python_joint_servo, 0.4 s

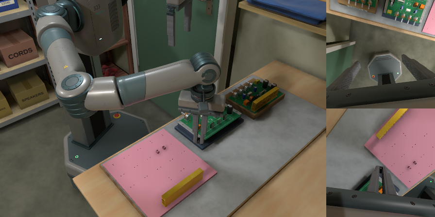R joints 82 42 -73 82 -98 100 115, 692 -320 93, 0 0 -100, -97 -25 0, 9. L joints 109 17 -82 109 -68 96 -85, 472 -2 265, 0 0 -100, 0 -100 0, 128. Torso joints 599. Base. Camera 909 -940 753, -37 67 -64, 88 47 -2
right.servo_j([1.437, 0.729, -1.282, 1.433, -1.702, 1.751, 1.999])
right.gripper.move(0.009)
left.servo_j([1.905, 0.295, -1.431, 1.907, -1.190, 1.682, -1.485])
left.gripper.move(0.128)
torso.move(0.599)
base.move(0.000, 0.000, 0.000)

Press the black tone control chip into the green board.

right.servo_j([1.469, 0.656, -1.313, 1.479, -1.675, 1.757, 1.102])
right.gripper.move(0.000)
